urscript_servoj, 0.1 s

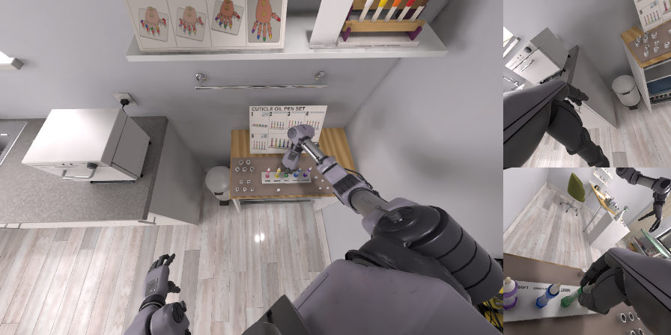R joints 9 30 74 62 -105 -120, 350 -419 125, 0 0 -100, -42 91 0, 10, tips 14 33 124, 22 59 126, 5 59 125, -12 42 56, -28 40 50. L joints -31 7 135 12 -68 -10, 300 260 229, 0 0 -100, -97 26 0, 96, tips 15 12 123, 26 -105 124, 5 -106 125, -16 -106 122, -40 -102 103. Torso joints 651. Base. Camera 206 -37 960, 31 -25 -92, -63 -78 0
servoj([0.1556, 0.5320, 1.2948, 1.0780, -1.8293, -2.0927]) # right
rq_move(227) # right
set_thumb([0.014, 0.033, 0.124]) # right
set_index([0.022, 0.059, 0.126]) # right
set_middle([0.005, 0.059, 0.125]) # right
set_ring([-0.012, 0.042, 0.056]) # right
set_little([-0.028, 0.040, 0.050]) # right
servoj([-0.5394, 0.1142, 2.3641, 0.2160, -1.1851, -0.1832]) # left
rq_move(0) # left
set_thumb([0.015, 0.012, 0.123]) # left
set_index([0.026, -0.105, 0.124]) # left
set_middle([0.005, -0.106, 0.125]) # left
set_ring([-0.016, -0.106, 0.122]) # left
set_little([-0.040, -0.102, 0.103]) # left
set_torso([0.651])
set_base([0.000, 0.000, 0.0000])

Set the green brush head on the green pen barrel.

servoj([0.0881, 0.5871, 1.3509, 1.1929, -1.6982, -1.9101]) # right
rq_move(255) # right
set_thumb([0.017, 0.047, 0.120]) # right
set_index([0.021, 0.052, 0.123]) # right
set_middle([0.005, 0.053, 0.123]) # right
set_ring([-0.012, 0.043, 0.056]) # right
servoj([-0.5417, 0.1104, 2.3650, 0.2148, -1.1849, -0.1860]) # left
